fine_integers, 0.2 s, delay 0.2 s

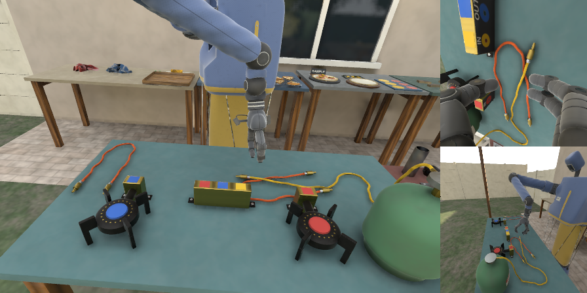R 641 19 114, 33 10 -94, -95 4 -32, 55, tips 0 -40 165, 15 38 166, -15 38 166. Base. Camera 1338 -171 575, -86 6 -51, 4 100 4
64105,1888,11417,-19765,20133,-2250,5522,0,-3990,16486,1517,3783,16638,-1517,3782,16638,0,0,0

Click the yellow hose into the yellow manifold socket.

62106,-1216,8161,-18707,24165,-576,5582,0,-4044,16471,1517,3884,16676,-1517,3883,16676,-1,1,-2
